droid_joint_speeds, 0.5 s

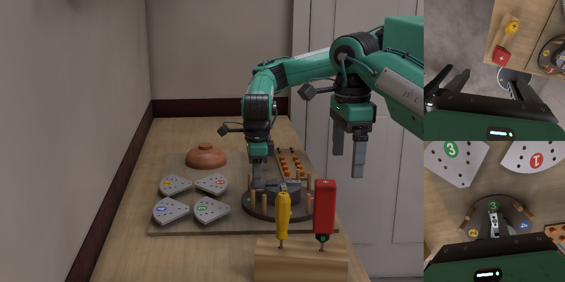R joints 75 10 -86 89 -104 91 -98, 553 59 84, -1 -1 -100, -7 -100 1, 16. L joints 49 74 -26 123 94 -115 44, 430 418 277, 0 0 -100, 0 -100 0, 110. Torso joints 693. Base. Camera 743 1322 635, -5 -95 -32, -100 6 -2

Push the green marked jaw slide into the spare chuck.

[-0.01, 0.01, -0.01, 0.07, 0.00, 0.01, 0.06, 1.00, 0.00, 0.00, 0.00, 0.00, 0.00, 0.00, 0.00, 0.00, 0.000, 0.000, 0.000, 0.000]
